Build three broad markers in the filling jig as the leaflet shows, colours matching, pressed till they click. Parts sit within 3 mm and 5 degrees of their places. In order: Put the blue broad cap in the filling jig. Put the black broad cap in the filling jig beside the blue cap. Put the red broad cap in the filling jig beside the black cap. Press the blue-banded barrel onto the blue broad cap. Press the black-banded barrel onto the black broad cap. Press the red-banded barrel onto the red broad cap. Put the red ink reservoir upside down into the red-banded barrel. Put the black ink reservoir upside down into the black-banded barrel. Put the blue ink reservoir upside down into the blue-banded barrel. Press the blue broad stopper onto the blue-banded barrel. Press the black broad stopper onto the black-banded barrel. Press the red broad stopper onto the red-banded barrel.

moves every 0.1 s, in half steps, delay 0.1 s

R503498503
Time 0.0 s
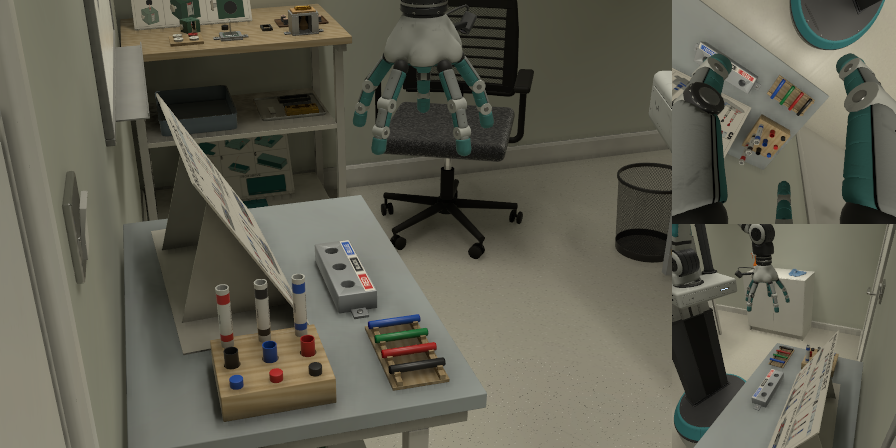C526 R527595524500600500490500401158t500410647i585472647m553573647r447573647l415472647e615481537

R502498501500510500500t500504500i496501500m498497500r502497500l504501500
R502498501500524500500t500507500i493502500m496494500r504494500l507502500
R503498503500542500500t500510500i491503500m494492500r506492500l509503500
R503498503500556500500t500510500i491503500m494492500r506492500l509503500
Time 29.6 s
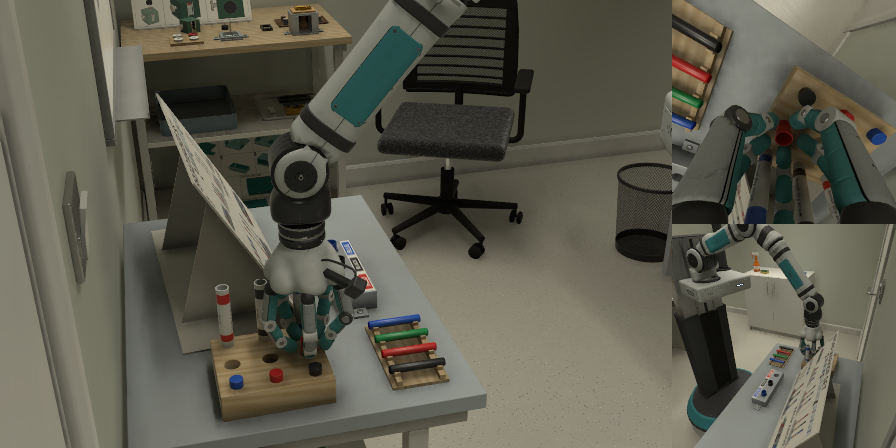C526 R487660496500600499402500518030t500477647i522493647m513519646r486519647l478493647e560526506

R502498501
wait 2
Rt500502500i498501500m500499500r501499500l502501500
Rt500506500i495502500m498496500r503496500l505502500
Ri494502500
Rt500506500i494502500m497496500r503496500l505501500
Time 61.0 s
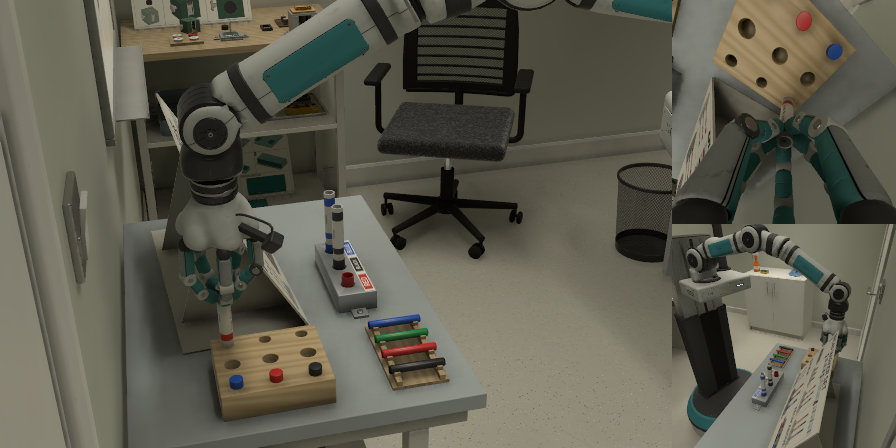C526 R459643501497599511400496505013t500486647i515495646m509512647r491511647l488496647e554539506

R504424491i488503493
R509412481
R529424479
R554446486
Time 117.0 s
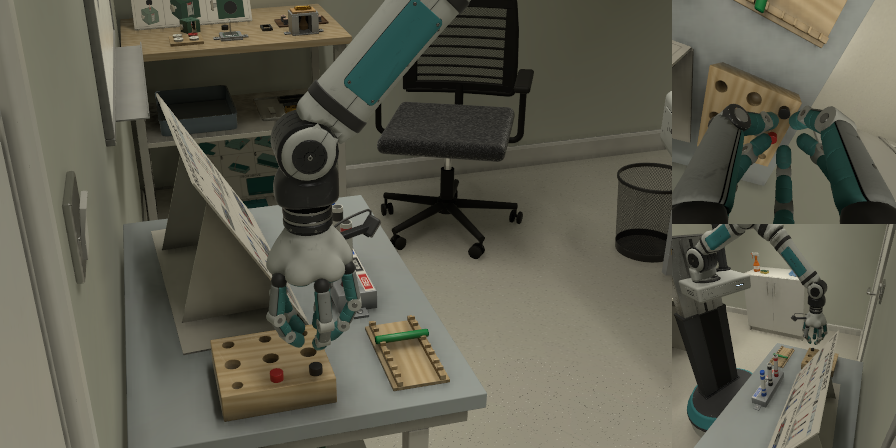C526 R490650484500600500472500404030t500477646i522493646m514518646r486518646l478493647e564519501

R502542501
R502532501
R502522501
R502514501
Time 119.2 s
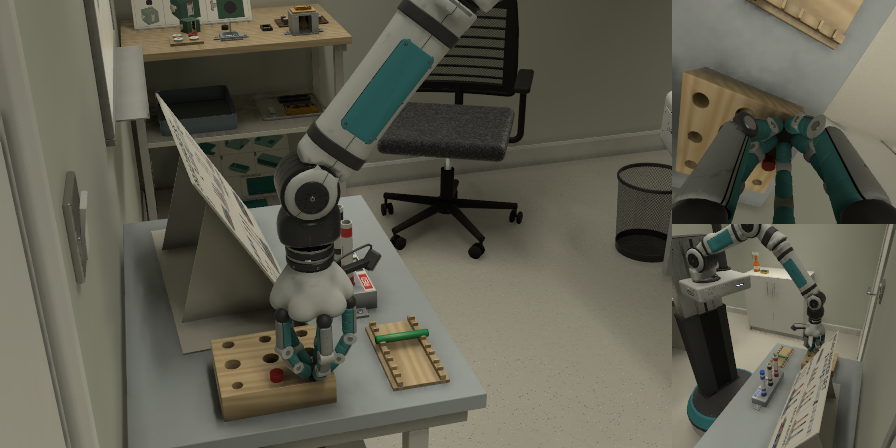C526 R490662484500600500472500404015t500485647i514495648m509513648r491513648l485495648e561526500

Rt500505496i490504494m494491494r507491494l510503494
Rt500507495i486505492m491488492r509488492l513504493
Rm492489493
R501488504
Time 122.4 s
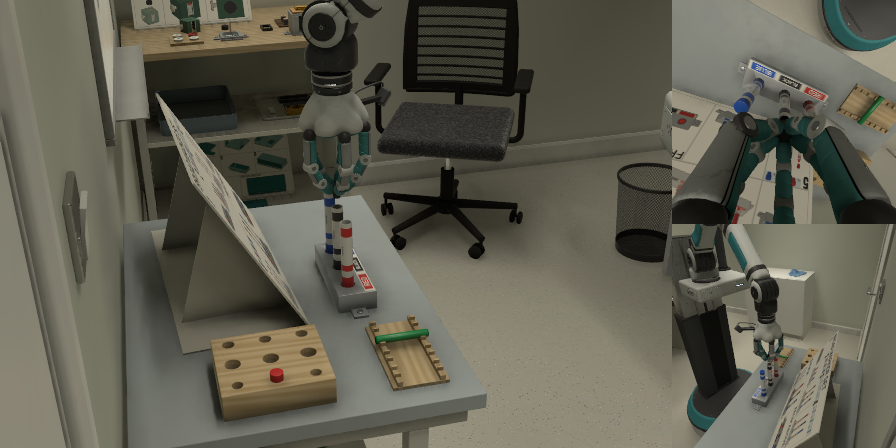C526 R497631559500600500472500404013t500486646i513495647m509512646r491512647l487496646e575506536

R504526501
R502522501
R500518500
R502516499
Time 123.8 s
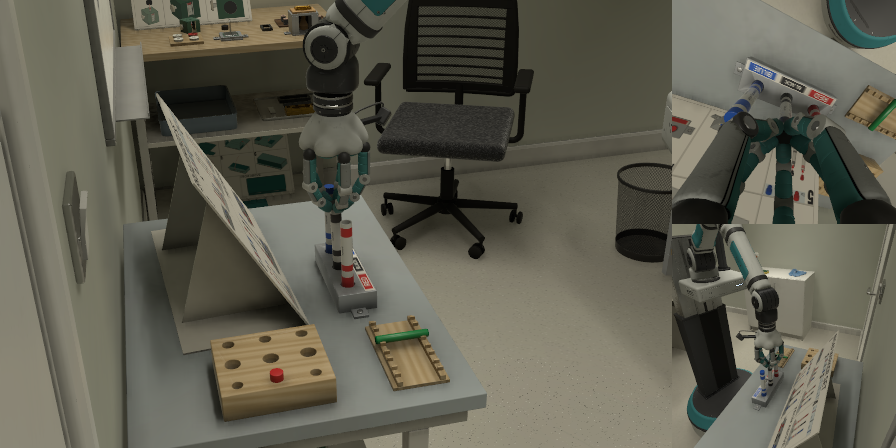C526 R497638559499600501471500404012t500486646i513495646m509511646r491511646l487496646e572510537

R506506500t500499500i501500500m500501500r500501500l499500500
R506500500
R504494501t500499499m500501499r500501499l500500499
R504490499i501500499l499500499
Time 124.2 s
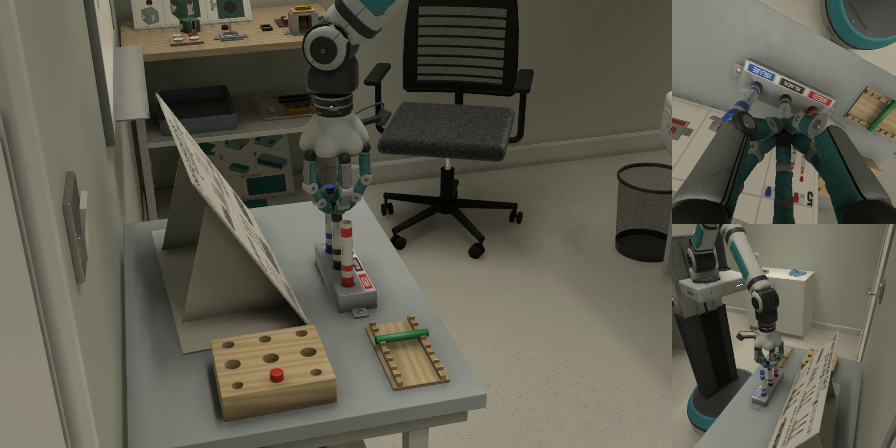C526 R497638559500600500471500404016t500484646i515495647m510513646r490513647l485495647e572510537

R504488499t500495500i505498500m503504500r497504500l495498500
R502482499t500494500i508497499m504506500r496507500l492497500
R501468496i506498500m503505501r497505500l494498500
R498456486l497499500
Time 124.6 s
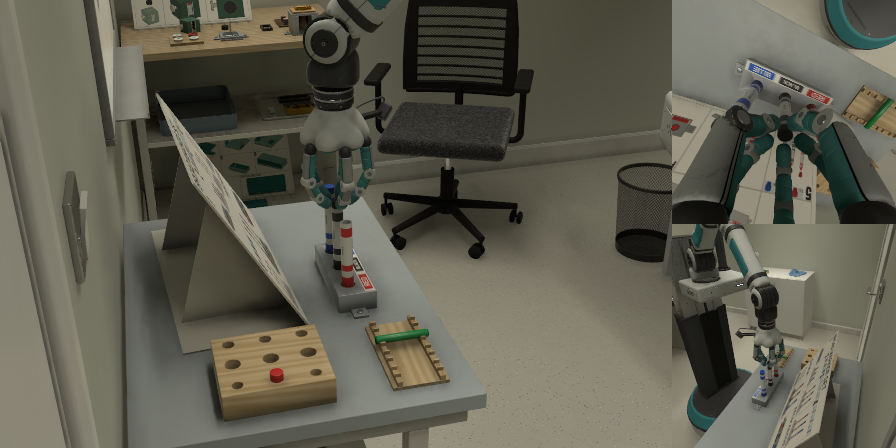C526 R497635559499600500471500404026t500479646i520493646m513517646r487517646l480493646e573509536

R491456457t500499501
R485466427
R479484406
R475502399
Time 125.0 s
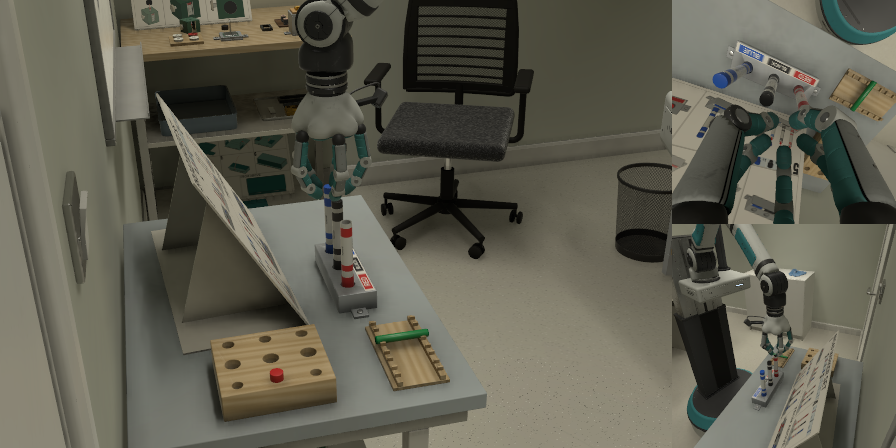C526 R494627547499600501471500404030t500477647i522493646m513519646r486519646l478493646e576504531

R476516397
R476522399
R477526400
R477528400
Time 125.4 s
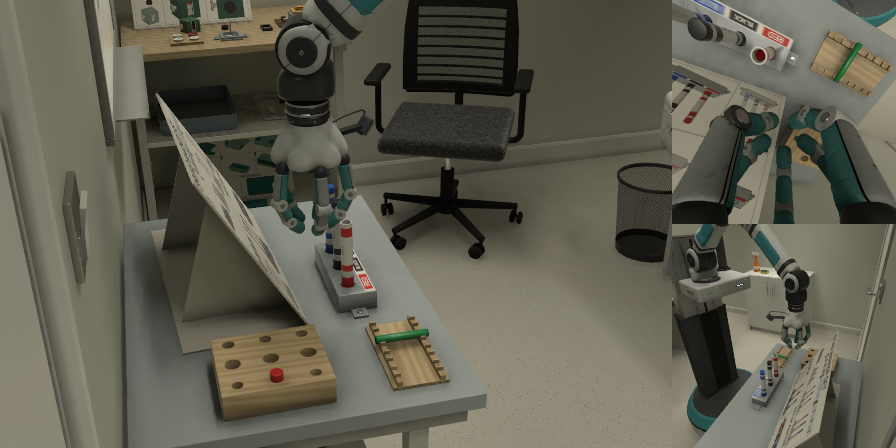C526 R488631525500600501471501404030t500477647i522493646m513519646r486519646l478493646e572507522

R477530400
R478530402498500501500
R478532404
R479532406
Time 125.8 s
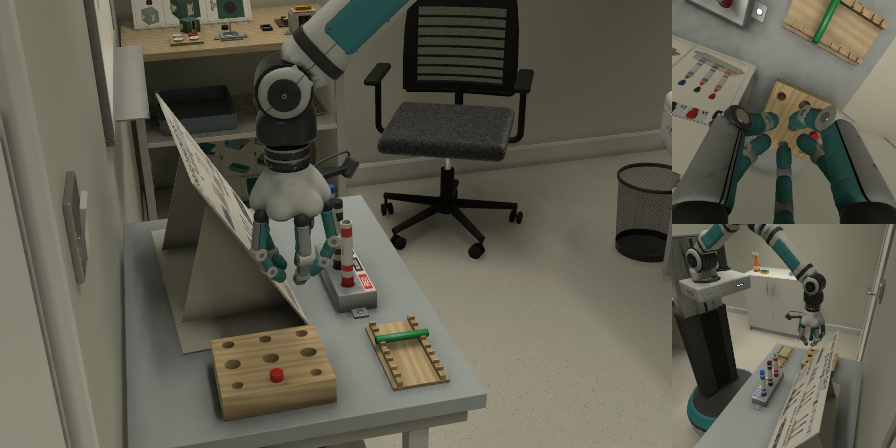C526 R483638502500600501471501404030t500477647i522493646m513519646r486519646l478493646e566514511

R482528416
R483522428
R489516447
R493512462
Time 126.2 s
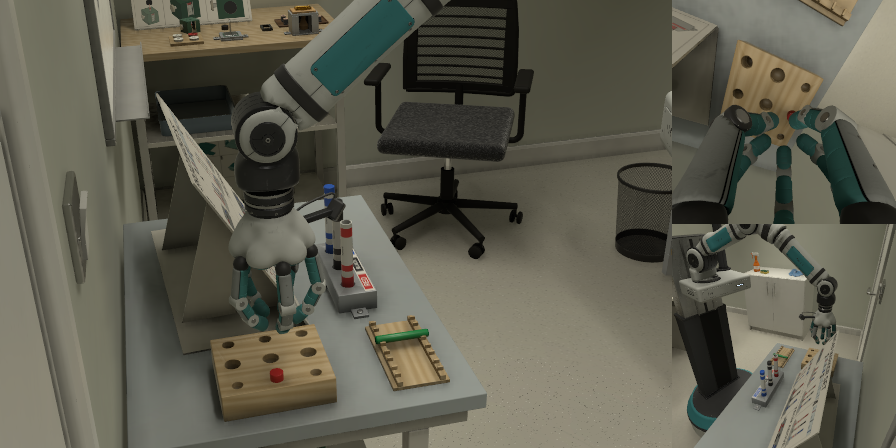C526 R478644484500600501471501404030t500477647i522493646m513519646r486519646l478493646e562523502

R497506482
R501500496
R501496502
hold
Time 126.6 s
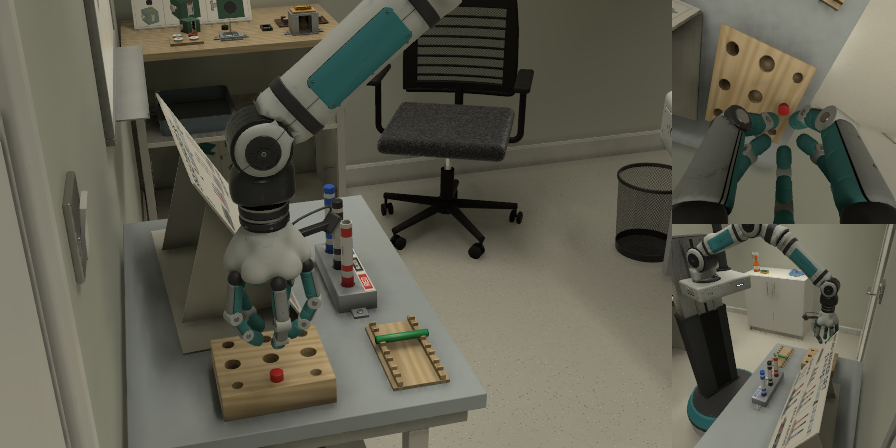C526 R477646481500600500471500404030t500477647i522493646m513519646r486519646l478493646e561526500

R502500501
R503512503
R503528503
R503542503500498500500
R503548503
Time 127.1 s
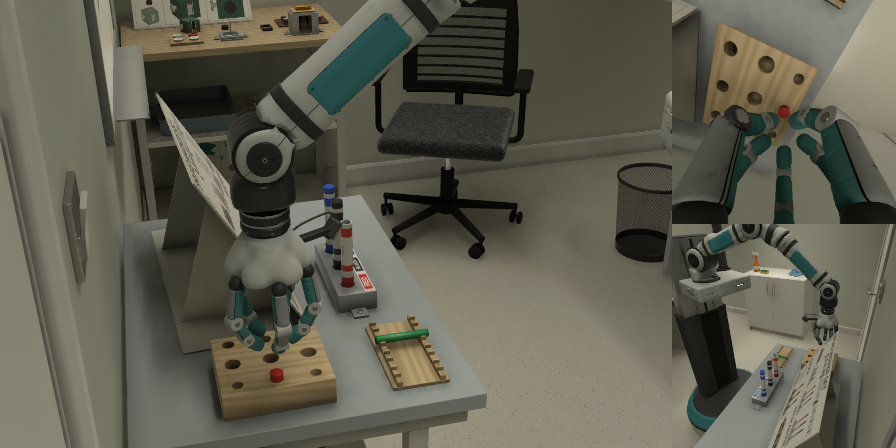C526 R477649481500600500471500404030t500477647i522493646m513519646r486519646l478493646e560528499

R503546503
R503538503498500501500
R502528501
R501516502
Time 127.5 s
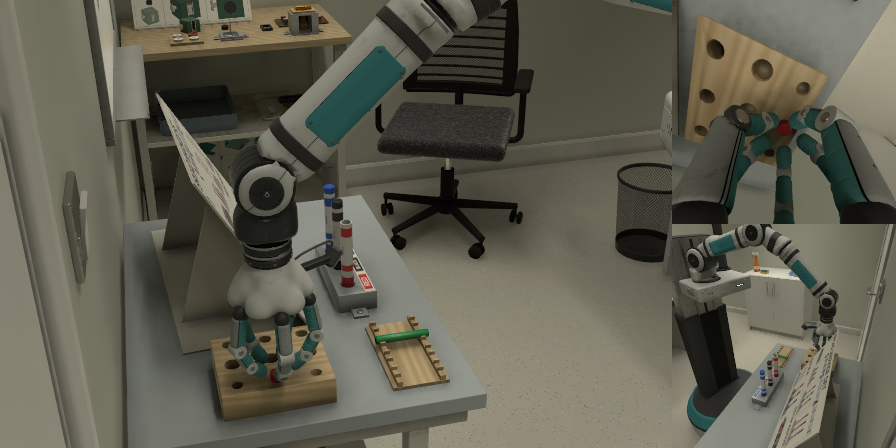C526 R478659481500600500472500404030t500477647i522493646m513519646r486519646l478493646e557535499

R502508501
hold
hold
Rt500504500i498501500m498497500r502498500l502501500
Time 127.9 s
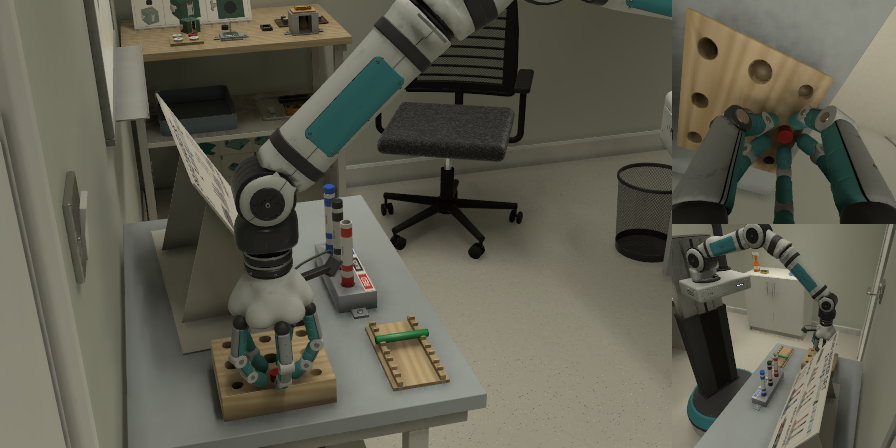C526 R478662481500600500472500404029t500477647i522493646m513519646r486519646l478493646e557536499

Rt500505500i496502500m497496500r502497500l504501500
Rt500506500m497496500r502497500
Rt500505500i496501500m497496500r503496500l504501500
Rt500505500i496501500m497496500l504501500
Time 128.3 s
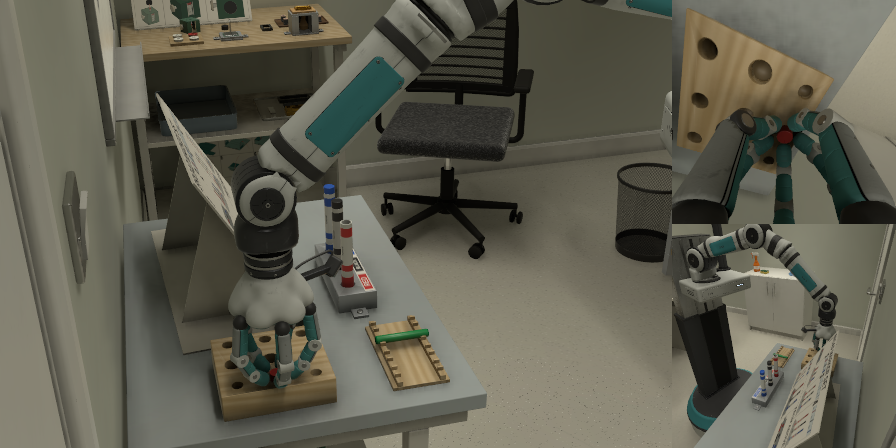C526 R478662481500600500472500404021t500483647i518494646m511515647r488516646l481494646e557536499

Rt500505500i496501500m497496500r503496500l504501500
Rt500501499i496502500m500499499r503496500l504502500
Rt500500499i495502500m500500499r500500499l504502500
Ri497501500r500500499l500501500
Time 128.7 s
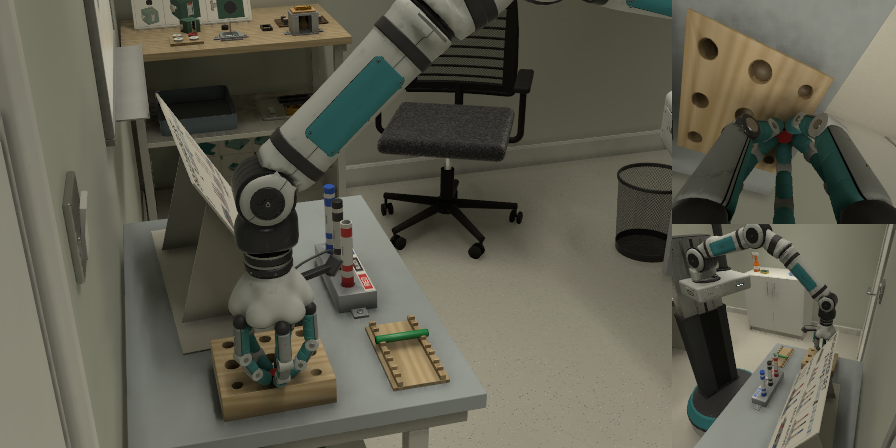C526 R478662481500600500472500404015t500485647i515495647m510513647r490513647l485495647e557536499

Rt500506497i496501497m496494497r503495497l504501497
Rt500509496i492502495m493490495r507491495l508502495
Rt500509496i491503494m492490494r508490494l510503494
R503488503t500507497i493502496m494493496r506492496l508502496
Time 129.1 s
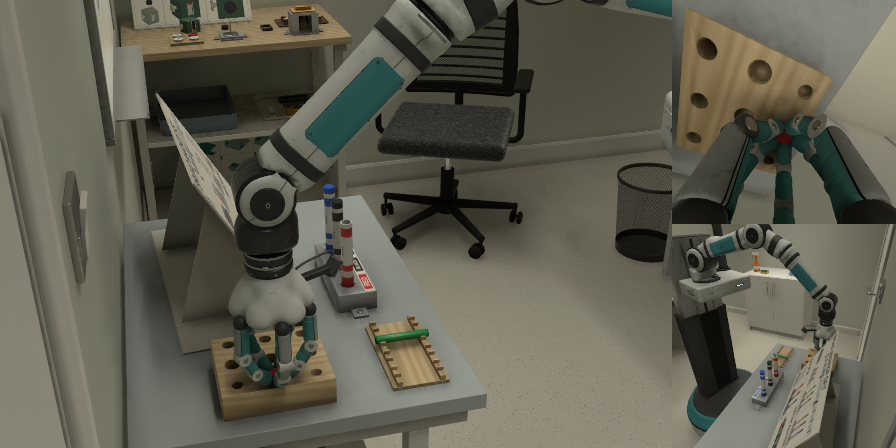C526 R478662481500600500472500404013t500486646i513496646m509512647r491513646l486495646e557536499

R504470505
R509454522
R518448547
R526450567
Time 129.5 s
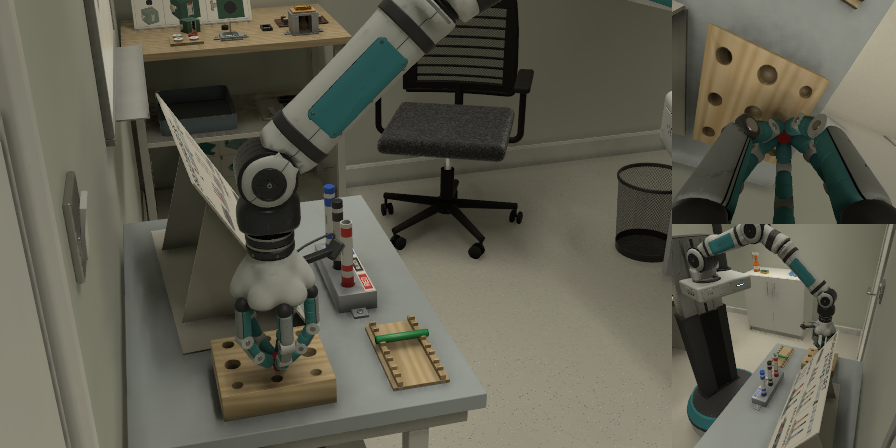C526 R479655484500600500472499404013t500486647i513496646m509512647r491512647l486495646e558532500

R529452579
R531454585
R532456587t500508496i491503495m493492494r507491494l509502495
R534456586
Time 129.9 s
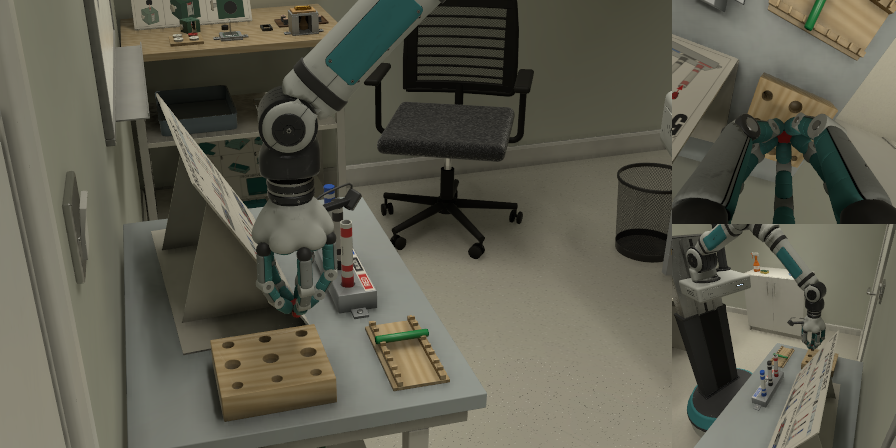C526 R485645502499600499472499404013t500486647i513496646m509512647r491512647l486495646e563519509

R534456586i490503494m492491494r508490493l510503494
R532458587t500509495i489504493m492490493l511503493
R532460589l511503494
R534460586
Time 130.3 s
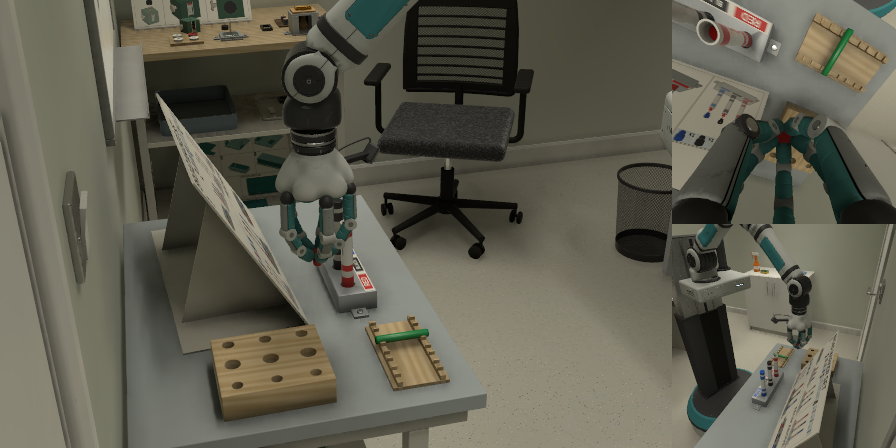C526 R492636520499600499472499404013t500487647i513496646m509512647r491512647l486495646e570509518

R533460584i489503494
R529462579
R526468567
R522476552
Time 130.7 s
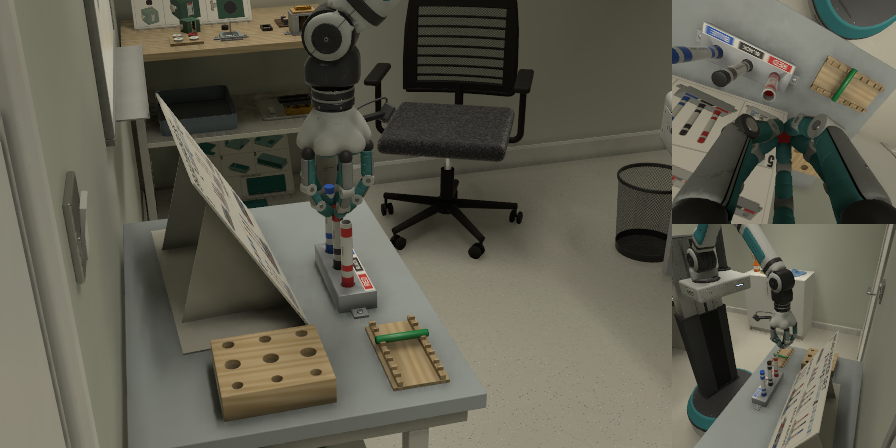C526 R498628538499600499472499404013t500487647i513496646m509512647r491512647l486495646e577502526

R514480540
R510486526
hold
R503498503
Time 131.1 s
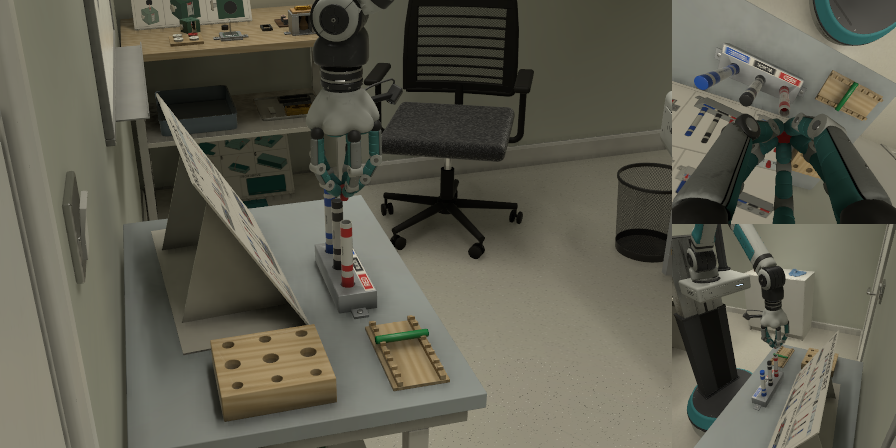C526 R501625545500600499472499404013t500487647i513496646m509512647r491512647l486495646e580500529

hold
Rm491491494r509490493
R504504501
R504518501502502499500
R504528501
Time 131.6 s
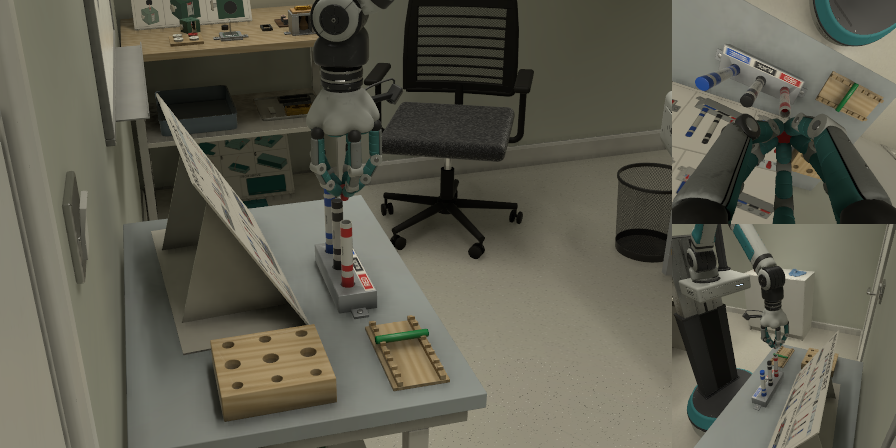C526 R501625545500600500472500404013t500487647i513496646m509512647r491512647l486495646e580500529

R502530499
R502530499
R502528501
R502524501
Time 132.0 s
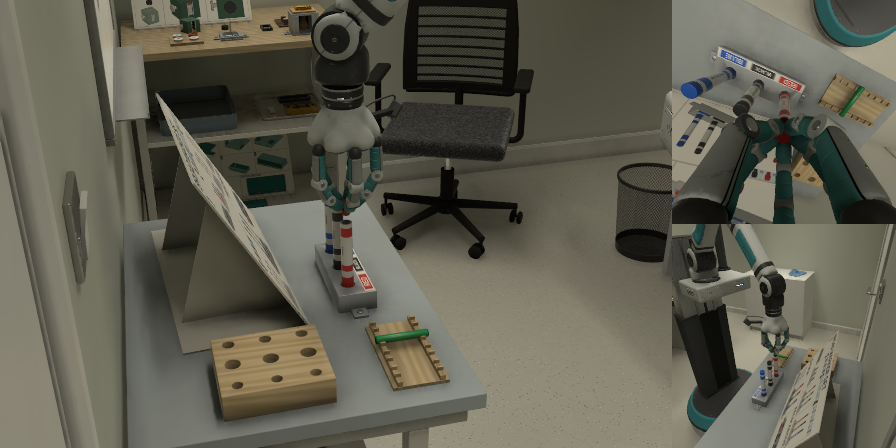C526 R501632545500600500471500404013t500487647i513496646m509512647r491512647l486495646e577503530

R502520501
R502518501
R502518501
R502518501
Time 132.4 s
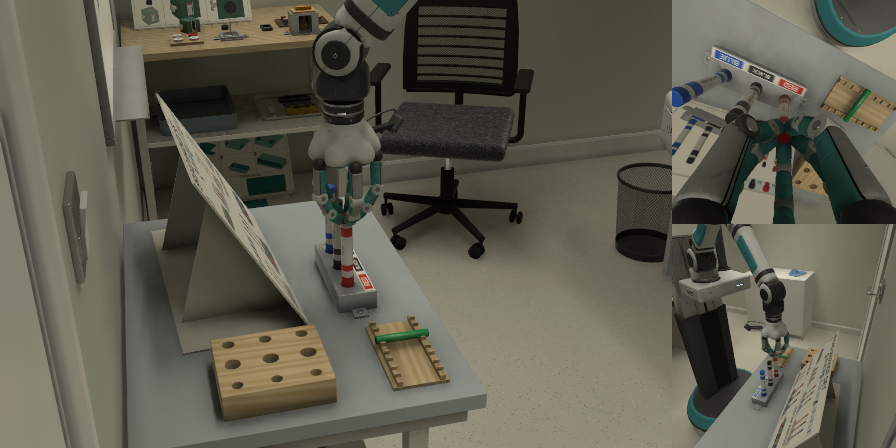C526 R501637545500600500471500404013t500487647i513496646m509512647r491512647l486495646e575505530

R504522501
R504524501
R504524501t500509495m492489493r508490493l511504494
hold
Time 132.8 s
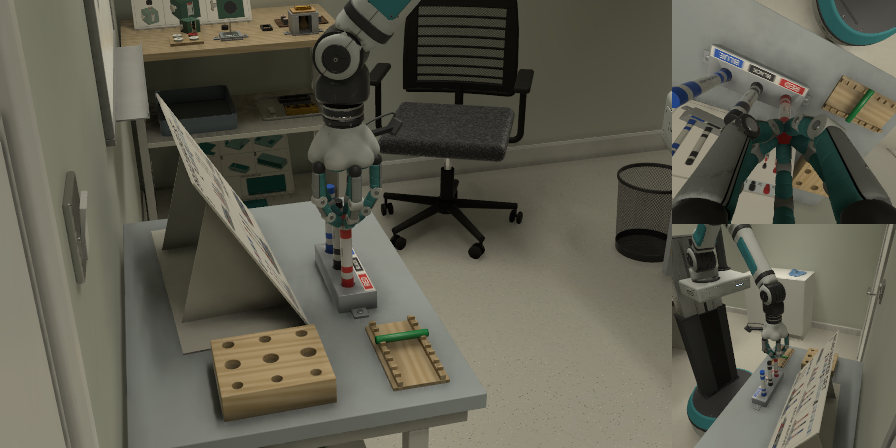C526 R501638545499600500471500404012t500487646i513496646m508512647r491512646l486495646e574506530

R506522500
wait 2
R506516500t500505498i495502497m496495497r504495497l506502497
R506510500t500500501i499500500m500499500r500499500l501500500
R506506500t500499500i501500500m500501500r500501500l499500500
R504500501
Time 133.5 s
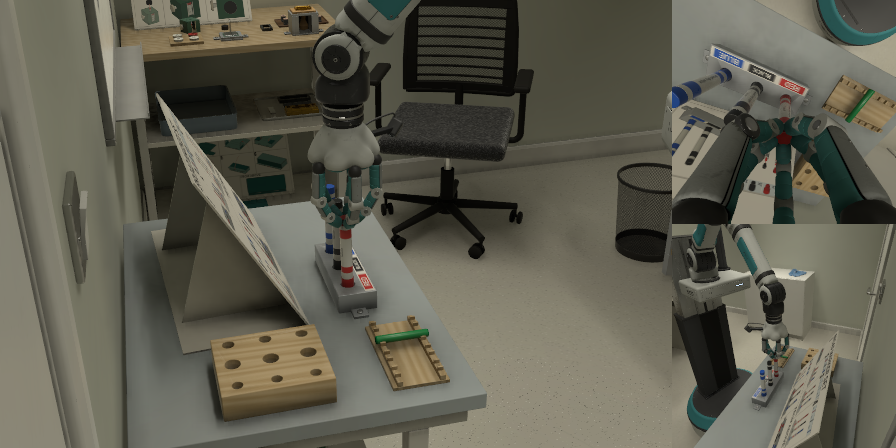C526 R501638545500600500471500404014t500486647i513495646m509512647r490512646l486495646e574506530

R502494501t500499499m500501500r500501500l499500500
R504490501i501499499
R504486501t500495499i505498499m503504499r497504499l495498499
R502482501t500492500i509497500m505508499r495508499l492497500
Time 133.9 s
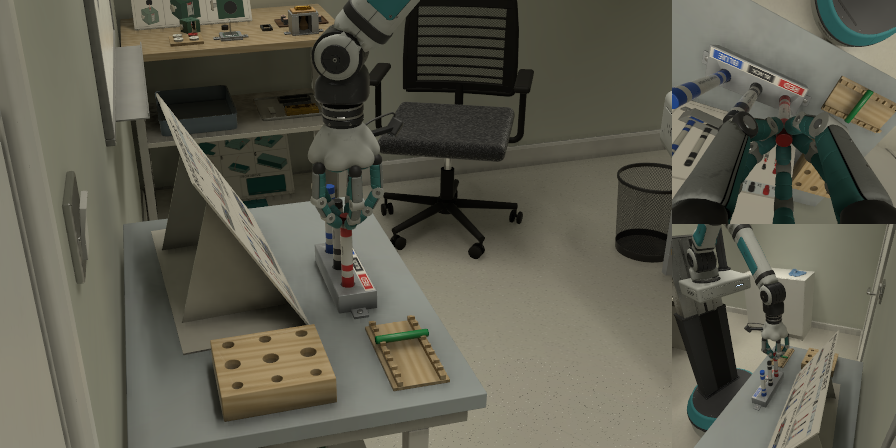C526 R501638545500600500471500404017t500484647i515495646m510513647r489514647l484495646e574506530

R502472501t500489500i511497501m506509500r494509500l489496500
R502458501r496506501l493498501
R507440502
R516430504
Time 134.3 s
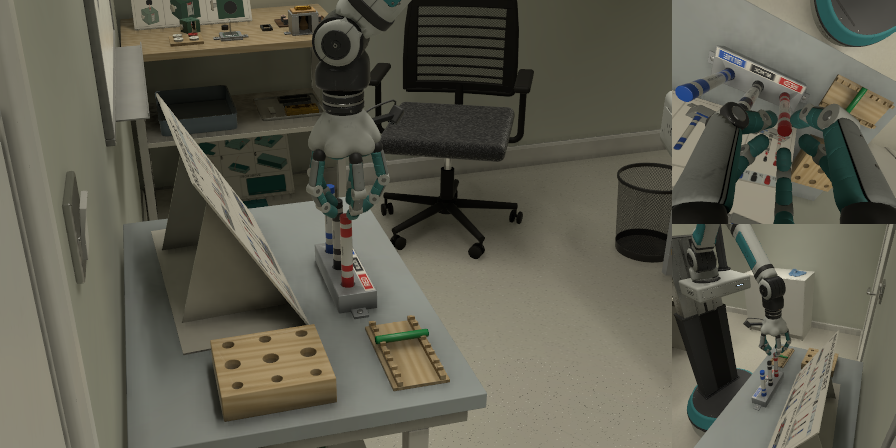C526 R501632545500600500471500404037t500473646i525492646m516521646r484522646l475492646e577503530

R540438509
R563456515
R568478520
R561492517
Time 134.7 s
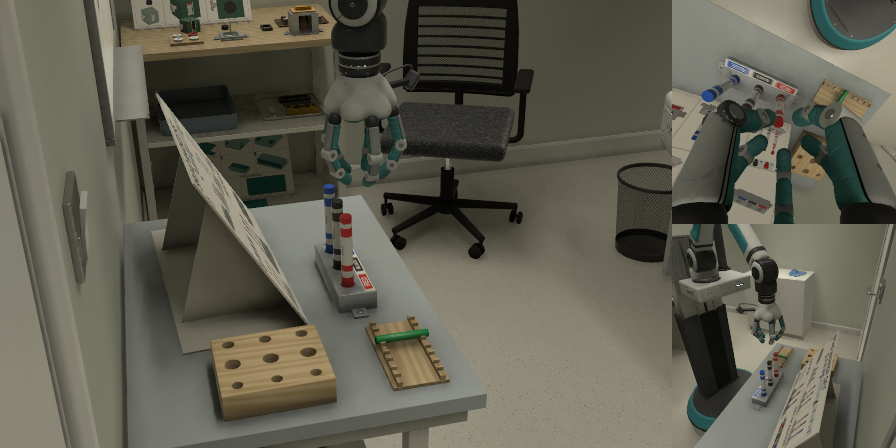C526 R509619547500600501471500404039t500472646i526492646m516523647r484522647l474492646e588494529

R550500513
R536500508
R520500505
hold
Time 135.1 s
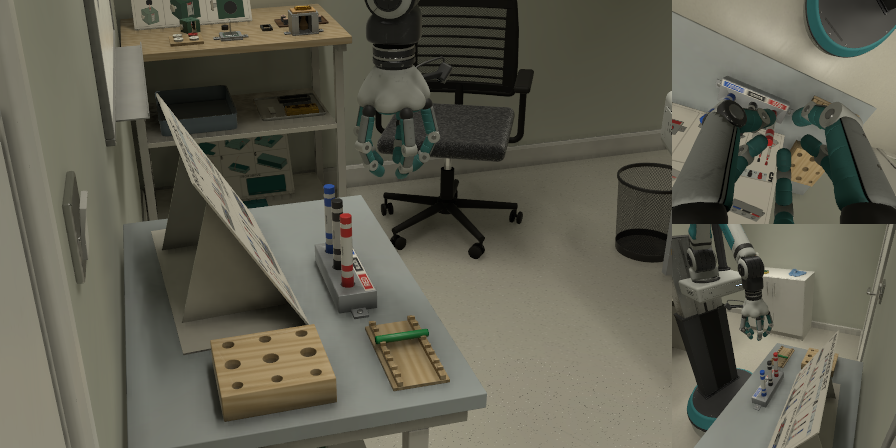C526 R520619550500600500471500404039t500472646i527492646m516523647r484522647l474492646e594489529

hold
R502498501
hold
hold
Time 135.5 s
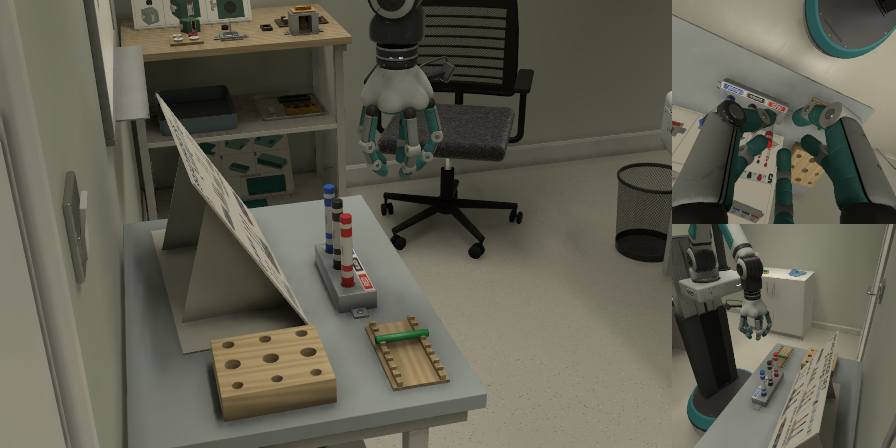C526 R520619550500600500471500404039t500472646i527492646m516523647r484522647l474492646e595489529

hold
hold
hold
hold
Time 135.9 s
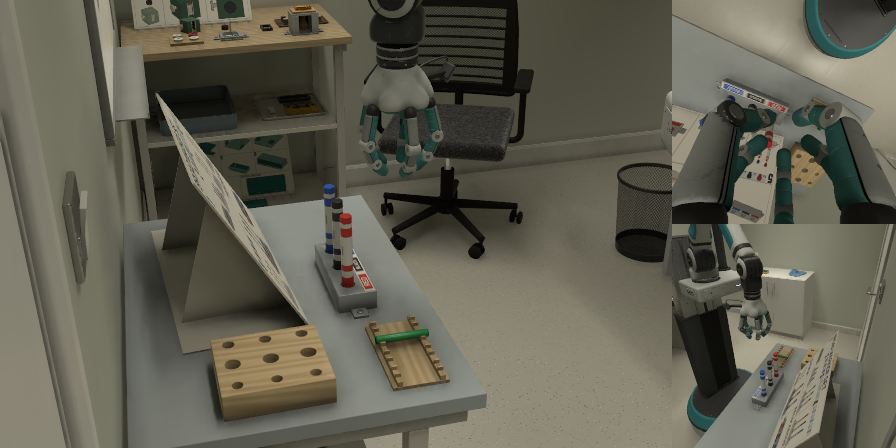C526 R521619550500600500471500404039t500472646i527492646m516523647r484522647l474492646e595489529

done
